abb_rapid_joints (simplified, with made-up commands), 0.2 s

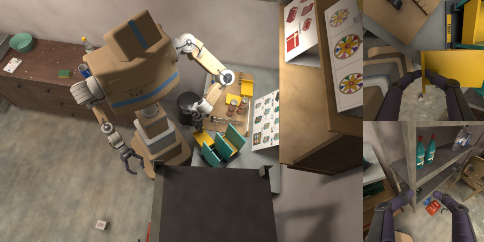R joints -35 0 2 112 -9 -19 85, 334 -251 989, 85 11 -52, 17 -98 6, 40, tips 0 -29 146, 0 28 147. L joints 51 35 -99 102 -54 -47 -37, 289 221 914, 19 -1 -98, 98 -2 19, 0, tips 0 8 145, 0 -9 145. Torso joints 741. Base. Camera 745 -182 2306, -38 22 -90, 53 85 -1
T_ROB_R: MoveAbsJ [-34.6,-0.1,1.7,111.9,-8.7,-18.6,84.9], v10, fine, tool0;
T_ROB_R: g_MoveTo 39.6;
T_ROB_R: Set_thumb [0.0,-28.7,145.8];
T_ROB_R: Set_index [0.0,27.6,146.6];
T_ROB_L: MoveAbsJ [50.9,34.6,-99.4,101.7,-53.9,-46.5,-36.8], v10, fine, tool0;
T_ROB_L: g_MoveTo 0.0;
T_ROB_L: Set_thumb [0.0,7.5,145.0];
T_ROB_L: Set_index [0.0,-8.6,145.1];
Set_torso [741.1];
Set_base [0.0,0.0,0.0];

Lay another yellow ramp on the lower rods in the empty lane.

T_ROB_R: g_MoveTo 39.8;
T_ROB_R: Set_thumb [0.0,-28.1,145.9];
T_ROB_R: Set_index [0.0,28.1,146.1];
T_ROB_L: MoveAbsJ [51.6,31.5,-97.2,97.1,-56.6,-44.7,-33.5], v150, fine, tool0;
T_ROB_L: Set_thumb [0.0,-20.4,127.0];
T_ROB_L: Set_index [0.0,28.5,120.1];
Set_base [-0.1,0.2,0.0];
